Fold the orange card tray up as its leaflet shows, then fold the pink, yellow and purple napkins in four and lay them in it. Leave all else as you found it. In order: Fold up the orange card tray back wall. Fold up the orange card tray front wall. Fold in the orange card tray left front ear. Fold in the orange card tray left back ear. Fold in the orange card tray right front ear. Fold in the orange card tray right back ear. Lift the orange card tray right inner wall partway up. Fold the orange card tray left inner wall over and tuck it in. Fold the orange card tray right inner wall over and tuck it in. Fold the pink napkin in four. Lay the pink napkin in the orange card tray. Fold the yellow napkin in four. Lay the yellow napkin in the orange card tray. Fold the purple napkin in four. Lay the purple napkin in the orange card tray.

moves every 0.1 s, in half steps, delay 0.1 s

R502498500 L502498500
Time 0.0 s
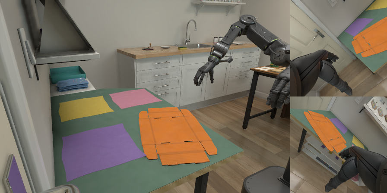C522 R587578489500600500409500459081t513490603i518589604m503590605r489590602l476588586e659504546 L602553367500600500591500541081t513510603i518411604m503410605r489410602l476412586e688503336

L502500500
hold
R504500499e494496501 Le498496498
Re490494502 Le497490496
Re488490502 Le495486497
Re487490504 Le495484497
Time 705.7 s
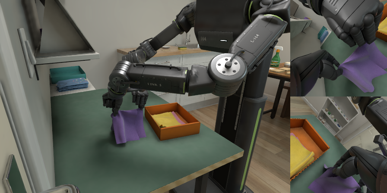C522 R499580416491600496540499408000t513528604i516538604m506538553r492536547l482535543e507537510 L474581404487599494541500409000t513463602i514450603m506462553r492464547l481465543e559534367

R502450524 L500450526
R502450526499502504500 L501450528
R502452524 L501450528
R502456522499502504500 L502454526500502500500e486480498
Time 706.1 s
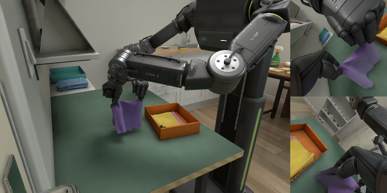C522 R499572420489599495539499408000t513528604i516538604m506538553r492536547l482535543e505533515 L473572409486599494540500408000t513463602i514450603m506462553r492464547l481465543e557532367

R503468516 L503468518
hold
R502494502
L502498500
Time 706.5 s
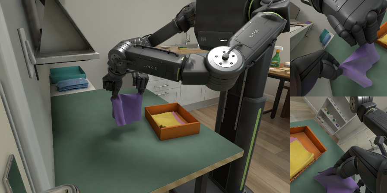C522 R499567423487599494539500408000t513528604i516538604m506538553r492536547l482535543e505531518 L474567412486599494539500408000t513463602i514450603m506462553r492464547l481465543e556530366

hold
hold
hold
hold
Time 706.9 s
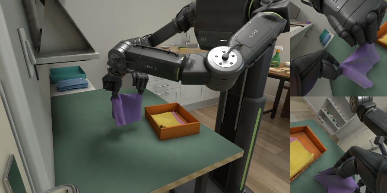C522 R499567422488599494539500408000t513528604i516538604m506538553r492536547l482535543e505531518 L473567412486599494539500408000t513463602i514450603m506462553r492464547l481465543e555530366

hold
hold
hold
hold
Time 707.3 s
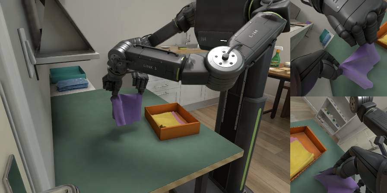C522 R499567422488599494539500408000t513528604i516538604m506538553r492536547l482535543e505531518 L473567412486599494539500408000t513463602i514450603m506462553r492464547l481465543e555530366

hold
hold
R509490484 L510488486498500502500
R517480471 L517480471
R525474457500500502500 L524472460
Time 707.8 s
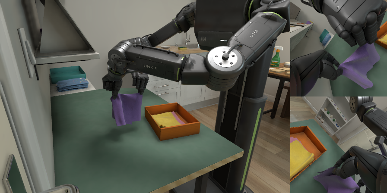C522 R499567422488599494539500408000t513528604i516538604m506538553r492536547l482535543e505531517 L474567411486599494539500408000t513463602i514450603m506462553r492464547l481465543e556530366

R528472453 L527472455
R528472453499500504500 L527472455500502500500e520482462
R527472455 L525472455e519474458
R528478453498502502500 L527478455500502500500e521474458
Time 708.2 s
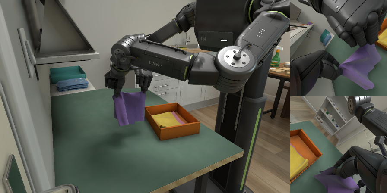C522 R503562414487599495539500408000t513528604i516538604m506538553r492536547l482535543e503531510 L477562404485599494539500408000t513463602i514450603m506462553r492464547l481465543e560528360

R528484451498502502500 L527484453
R530490448 L528488451
R532492448498500502500 L528490451500502500500
R532492448498500502500 L530492450
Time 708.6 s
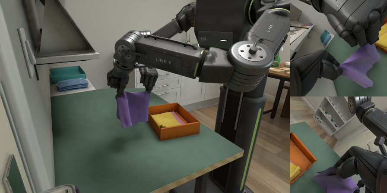C522 R507559406485599494538500407000t513528604i516538604m506538553r492536547l482535543e502531501 L481559395485599494538500408000t513463602i514450603m506462553r492464547l481465543e564525353

R530490448497502505500 L530492450e531488468
R530492448 L530494450e529480467
R530494448 L528496449498502502500e531480468
R532498448498500502500 L528498449e530486473
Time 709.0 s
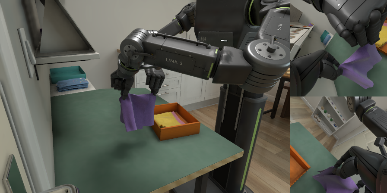C522 R512558396483598493537500407000t513528604i516538604m506538553r492536547l482535543e503532492 L486558386485599494537500407000t513463602i514450603m506462553r492464547l481465543e570523347

R532498448499500504500e507492446 L528498451
R530498448e503482447 L528500453
R528496451e498474452 L527500455
R519498468498502502500e499480468 L519500468
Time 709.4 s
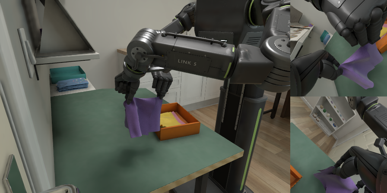C522 R517558387482598493537501407000t513528604i516538604m506538553r492536547l482535543e504531482 L491558377483598493537500407000t513463602i514450603m506462553r492464547l481465543e576521342

R510498486e497488484
hold
L501498504
hold
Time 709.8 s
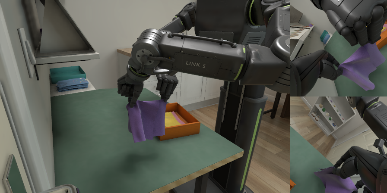C522 R519558382481598493536501407000t513528604i516538604m506538553r492536547l482535543e504528478 L493558373483598493537500407000t513463602i514450603m506462553r492464547l481465543e578521340

hold
hold
hold
L501498504
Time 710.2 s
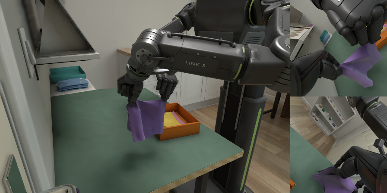C522 R519558382481598493536500407000t513528604i516538604m506538553r492536547l482535543e504528478 L493558373484598493537500407000t513463602i514450603m506462553r492464547l481465543e578521340

hold
hold
L501498504
hold
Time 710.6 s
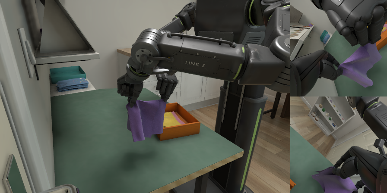C522 R519558382481598493536500407000t513528604i516538604m506538553r492536547l482535543e504528478 L493558373484598493537500407000t513463602i514450603m506462553r492464547l481465543e578521341

hold
hold
hold
hold
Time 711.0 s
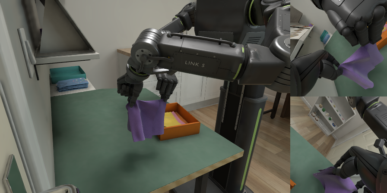C522 R519558382481598493536500407000t513528604i516538604m506538553r492536547l482535543e504528478 L493558373484598493537500407000t513463602i514450603m506462553r492464547l481465543e578521341

hold
B495501499
B483504496
B469508492
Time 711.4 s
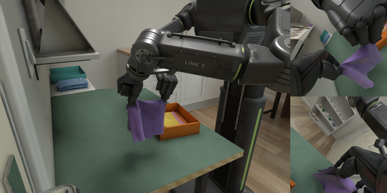C522 R519558382481598493536500407000t513528604i516538604m506538553r492536547l482535543e504528478 L493558373484598493536500407000t513463602i514450603m506462553r492464547l481465543e579521341

B456512489
B447514487
B443515486
B445515486
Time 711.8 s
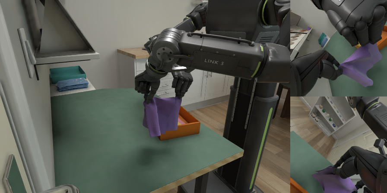C522 R535558388480598493533500406000t513528604i516538604m506538553r492536547l482535543e523528484 L509558380483598494534500406000t513463602i514450603m506462553r492464547l481465543e593521344

B450513487
R494502501 B460510490
B473507493
B488504497
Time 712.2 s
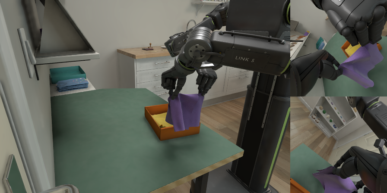C522 R555558394480598494530500405000t513528604i516538604m506538553r492536547l482535543e545528491 L528558387483598495530500405000t513463602i514450603m506462553r492464547l481465543e610521349

hold
hold
hold
hold
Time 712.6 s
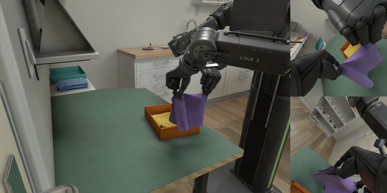C522 R556558395480598494529500404000t513528604i516538604m506538553r492536547l482535543e549528491 L529558387483598495530500404000t513463602i514450603m506462553r492464547l481465543e612521349

hold
hold
hold
hold
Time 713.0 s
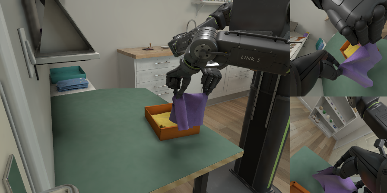C522 R558558395480598494529500404000t513528604i516538604m506538553r492536547l482535543e549528491 L530558388483598495530500405000t513463602i514450603m506462553r492464547l481465543e613521349

hold
hold
hold
hold
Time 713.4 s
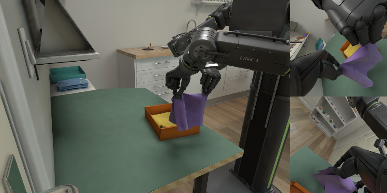C522 R557558395480598494529500404000t513528604i516538604m506538553r492536547l482535543e549528491 L530558388483598495530500404000t513463602i514450603m506462553r492464547l481465543e613521349

hold
hold
hold
R502502502 L502500502
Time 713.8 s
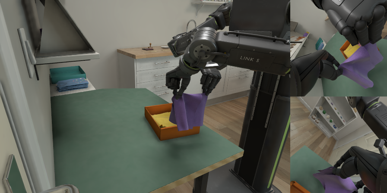C522 R557558395480598494529500404000t513528604i516538604m506538553r492536547l482535543e549528491 L530558388483598495530500404000t513463602i514450603m506462553r492464547l481465543e613521349

R504514499 L504514499
R506530497 L506530497
R505540495 L505542495500502500500
R505544495 L505544495
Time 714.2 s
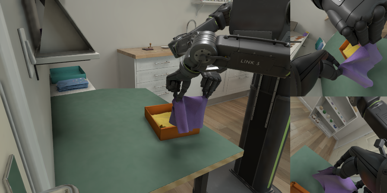C522 R557561394480598494529500404000t513528604i516538604m506538553r492536547l482535543e549529491 L530561387483598495530500404000t513463602i514450603m506462553r492464547l481465543e613522349

R502540502498502500500 L502538502
R502532510 L501530508
R499526516 L498526514
R497524519 L497524519
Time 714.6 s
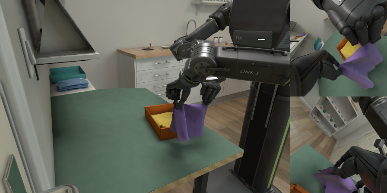C522 R558568394480598494529500404000t513528604i516538604m506538553r492536547l482535543e551532492 L531568387483598495529500404000t513463602i514450603m506462553r492464547l481465543e614525350

R493518528 L493518528
R490512536 L490512536
R487508545 L489508544
R488506547 L488506547
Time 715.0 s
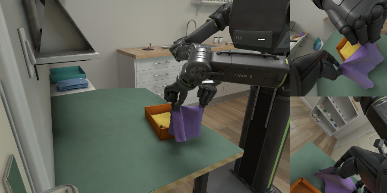C522 R556571399480598494529500404000t513528604i516538604m506538553r492536547l482535543e551534496 L529571391483598495529500404000t513463602i514450603m506462553r492464547l481465543e612527352

R488506547 L488506549
R487506545 L488506547
R487508545 L488506547498500500500
R488510547498500498500 L487508545496500501500
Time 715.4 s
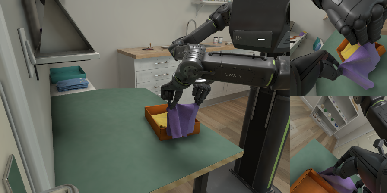C522 R554572406480598493529499404000t513528604i516538604m506538553r492536547l482535543e551534504 L527573399483598495529500404000t513463602i514450603m506462553r492464547l481465543e609528356

R488512547496500499500 L488510547496500499500
R488510547494500499500 L488510547496500499500
R488510547494500499500 L488510547494500499500
R488512547495500497500 L488510547494500499500
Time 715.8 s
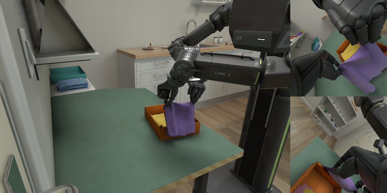C522 R552574414480598491529497404000t513528604i516538604m506538553r492536547l482535543e551535513 L524575407484598492529497404000t513463602i514450603m506462553r492464547l481465543e605529360

R488516547495500497500 L490514546494500499500
R487518545493500497500 L489516544494500499500
R487520545494500499500 L487520545494500499500
R487520545494500499500 L487520545491500497500e470498536
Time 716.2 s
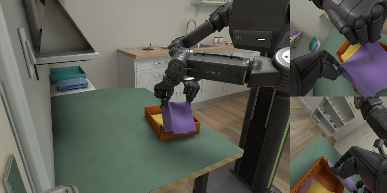C522 R549577422482598487529493404000t513528604i516538604m506538553r492536547l482535543e553535522 L522577415485598488529493404000t513463602i514450603m506462553r492464547l481465543e600530365

R487520545493500497500 L487520545491500497500e470496536
R489520544491500497500 L489520544491500497500
R491520540491500497500 L491520540494500499500
R492520536493500497500 L492518538494500499500
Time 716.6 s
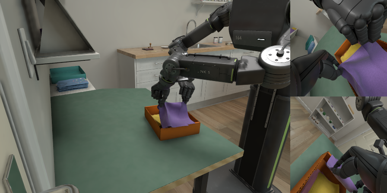C522 R547581430483597483528488405000t513528604i516538604m506538553r492536547l482535543e555535531 L520581422487598484528488405000t513463602i514450603m506462553r492464547l481465543e595530371

R491520532493500497500 L493518532494500499500
R491520532494500499500 L493520532492500499500
R493520532494500499500 L493520532492500499500
R493520532494500499500 L493520532492500499500
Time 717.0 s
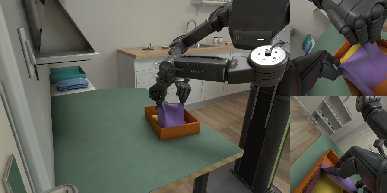C522 R545584435485597479528484405000t513528604i516538604m506538553r492536547l482535543e557534537 L518585428488597479528484405000t513463602i514450603m506462553r492464547l481465543e592531377

R493522530494500499500 L493520530494500499500
R491524530496500499500 L493522530
R493524530496500499500 L493522530498500498500
R493524530 L494522527
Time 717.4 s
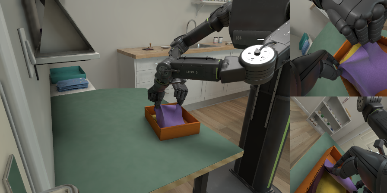C522 R544588441485596475528480406000t513528604i516538604m506538553r492536547l482535543e559533542 L516589433489596476528480406000t513463602i514450603m506462553r492464547l481465543e589531384

L497516521498500500500
R500508510
hold
hold
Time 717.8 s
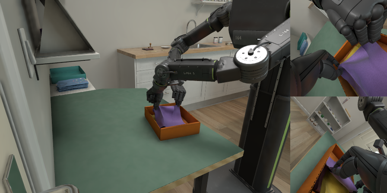C522 R543591444486596474528479406000t513528604i516538604m506538553r492536547l482535543e561533544 L516592437489596475528479406000t513463602i514450603m506462553r492464547l481465543e588532389

hold
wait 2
R504498497 L504498497
hold
hold
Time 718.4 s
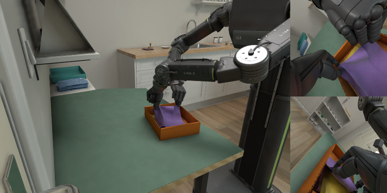C522 R543591444486596475528479406000t513528604i516538604m506538553r492536547l482535543e561533544 L516592437489596475528479406000t513463602i514450603m506462553r492464547l481465543e588532389

R504498497
hold
hold
R499508508 L499506508
R494518515 L494516515
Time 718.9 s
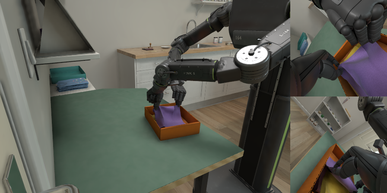C522 R543591444486596475528479406000t513528604i516538604m506538553r492536547l482535543e561533544 L516592436489596475528479406000t513463602i514450603m506462553r492464547l481465543e588532388

R495522517 L495520517
R496518515 L496518513502500500500
R500514510502500500500 L500514510
R501512506 L501510506
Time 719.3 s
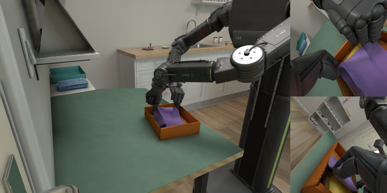C522 R542595447486596475528479406000t513528604i516538604m506538553r492536547l482535543e562533545 L514595439489596476528480406000t513463602i514450603m506462553r492464547l481465543e587532392

R502508502502500502500 L503506504502500502500
L502502502
R502500500
hold
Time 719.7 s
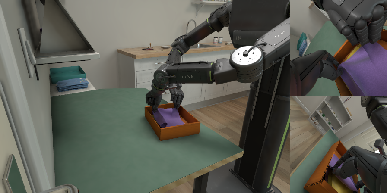C522 R541596447485596476528480406000t513528604i516538604m506538553r492536547l482535543e562534545 L514596440489597477528481406000t513463602i514450603m506462553r492464547l481465543e587533394

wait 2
Rt501509497i500495497m500500502r500500501l500500501 Lt500503501i500500501m500500502r500501501l500500501
Rt500502499i498507501m500500505r500499503l501498502 Lt500509502i500496501m500501503r500501502l501502505
Rt500497500i497515501m500498507r500499505l501498505 Lt500514503i499494502m500501508r500502507l500502504
Rt500496501i498516501m500499507l500499506 Lm500501505l501502505
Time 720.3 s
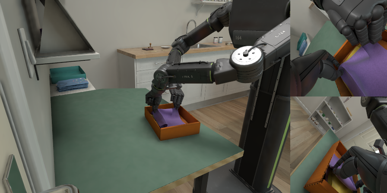C522 R541596447485596476528480406000t512529604i514542604m506537556r492535549l482534544e562534545 L514597440489597477528481406000t513467603i514448604m506463555r492465549l482466545e587533394

Rt500495501m500500502l500500504
Ri499505500m500500502r500500502 Lm500500502r500501502l501500503
Rt500499500m500500502l500500501 Lt500502500r500500502l500500501
Ll500500501
Rr499500502 Lm500500502
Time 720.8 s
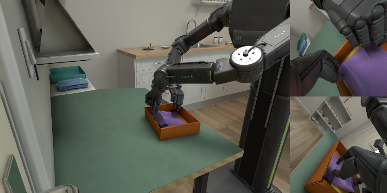C522 R541596447485596476528480406009t512524605i513555605m506536562r492535553l482533550e562534545 L514597440489597477528481406011t513477605i513444606m506464561r492466555l482467550e587533394

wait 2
R502496502502500500500r500499501 L502496500500498500500
R502492502 L502492502
R504484499504500499500 L504484499502500502500
R503476495506498501500e487486496 L506476497505500503500
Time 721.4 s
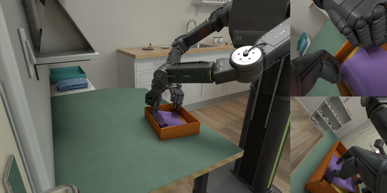C522 R541596448486596476528481406009t512524605i513555605m506536562r491534556l482533550e562533545 L514596440489597477529481406011t513478605i513444606m506464562r492466556l482468550e587533394

R503472493509500503500e485484494 L505472493509500503500
R505470491509500503500 L505470491509500503500
R507466483511500504500 L507466483511500502500
R512462474513500504500 L512460474513500504500
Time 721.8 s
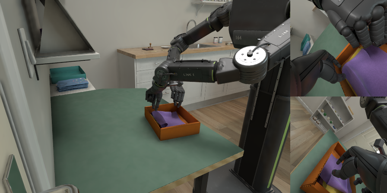C522 R542591447485597481528486405009t512524605i513555605m506536562r491534556l482533550e560531545 L515591440487597481529485405011t513478605i513444606m506464562r492466556l482468550e588533390

R512458465513500504500 L512458465513500504500
R514460465513500504500 L512460463513500504500
R510470474 L510472474509500503500
R506484487505500503500
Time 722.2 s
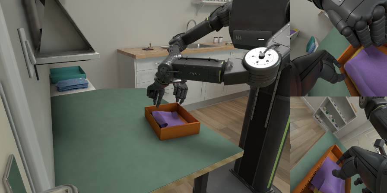C522 R543584442483598488529494404009t512524605i513555605m506536562r491534556l482533550e557530541 L516585434485598488529493405011t513478605i513444606m506464562r492466556l482468550e591533382

hold
hold
hold
hold
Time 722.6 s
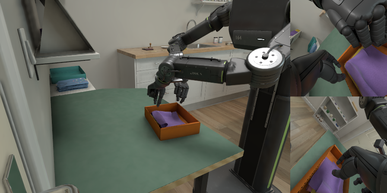C522 R543583441482598489529495404009t512524605i513555605m506536562r491534556l482533550e556530539 L516584434485598489529494405011t513478605i513444606m506464562r492466556l482468550e592533380

hold
R499502494504500501500 L499496496502500500500
R494508487508500501500 L497496492
R486514476513500504500 L490494488502500502500
R479518469517500505500 L485492484502500502500
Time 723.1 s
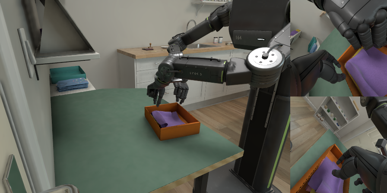C522 R542584440481598492529498404009t512524605i513555605m506536562r491534556l482533550e555531537 L516583433485598490529495404011t513478605i513444606m506464562r492466556l482468550e592532380

R476520464519500507500 L483490483504500501500
R475520462519500507500 L483490483504500501500
R478522463517500505500 L483490481
R480526467513500506500 L483490481502500502500
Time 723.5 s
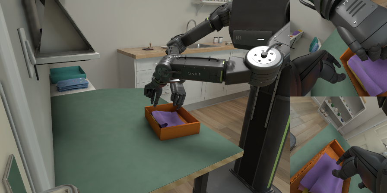C522 R538588434478598503529509405009t512524605i513555605m506536562r491534556l482533550e552532527 L512582430485599492529497404011t513478605i513444606m506464562r492466556l482468550e591531381

R482530468511500506500 L483490483502500502500
R482532468511500504500 L483490483504500501500
R482532468511500504500 L483490483504500501500
R485534470509500505500 L483490483
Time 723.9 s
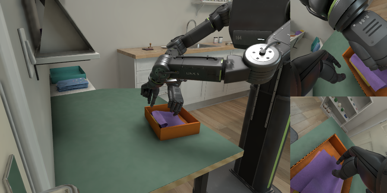C522 R534594429476597510529517406009t512524605i513555605m506536562r491534556l482533550e551533518 L509581427484599494529499404011t513478605i513444606m506464562r492466556l482468550e590530382

R490538477 L483492483502500502500
R496540487 L483492483
R499538494 L485492486500500502500
R502530500500500502500 L490494490
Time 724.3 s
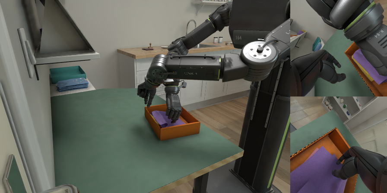C522 R532600425475596513529520406009t512524605i513555605m506536562r491534556l482533550e551535510 L505580424484599496529501404011t513478605i513444606m506464562r492466556l482468550e588528383

L495496493
hold
R504500499
hold
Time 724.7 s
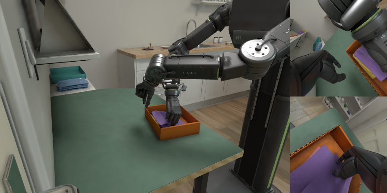C522 R532604425474596513528521406009t512524605i513555605m506536562r491534556l482533550e552537509 L504579423483599496529501404011t513478605i513444606m506464562r492466556l482468550e587527384

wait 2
R504500501
R507500503
R511500504
R513498506
R515498508
